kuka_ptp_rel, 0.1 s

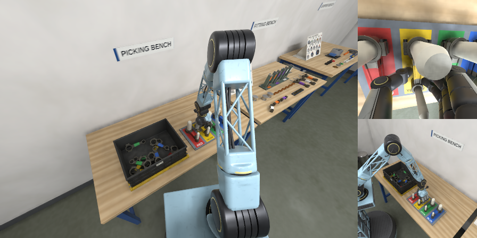R joints 3 41 -3 116 -22 20 84, 655 -104 831, 7 -17 -98, 35 -92 18, 21, tips 0 -23 176, 30 22 178, 0 22 178, -30 21 178. Torso joints 518. Base. Camera 19 191 1669, 67 -10 -73, -15 -99 0

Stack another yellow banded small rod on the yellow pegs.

GRIP(24.8)
